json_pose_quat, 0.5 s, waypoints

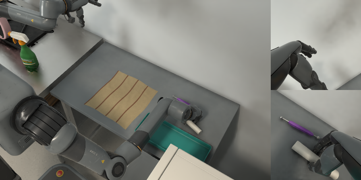R 605 -467 18, 0 0 -100, 97 -22 0, 21, tips 18 27 123, 25 64 124, 6 64 124, -14 63 121. L 598 96 379, 44 -1 -90, -90 0 -44, 96, tips 17 13 122, 29 -106 123, 6 -107 125, -18 -107 121. Base. Camera -105 -698 1131, 50 38 -78, 60 -80 0
{"right": {"position": [0.605, -0.467, 0.018], "rotation": [0.002, 0.782, 0.623, 0.000], "gripper": 0.021, "thumb": [0.018, 0.027, 0.123], "index": [0.025, 0.064, 0.124], "middle": [0.006, 0.064, 0.124], "ring": [-0.014, 0.063, 0.121]}, "left": {"position": [0.598, 0.096, 0.379], "rotation": [0.157, -0.686, 0.691, -0.164], "gripper": 0.096, "thumb": [0.017, 0.013, 0.122], "index": [0.029, -0.106, 0.123], "middle": [0.006, -0.107, 0.125], "ring": [-0.018, -0.107, 0.121]}, "base": [0.000, 0.000, 0.000]}

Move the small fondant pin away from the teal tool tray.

{"right": {"position": [0.604, -0.457, 0.057], "gripper": 0.005, "thumb": [0.018, 0.039, 0.120], "index": [0.024, 0.056, 0.122], "middle": [0.006, 0.060, 0.123], "ring": [-0.014, 0.060, 0.121]}, "left": {"position": [0.597, 0.097, 0.379]}}
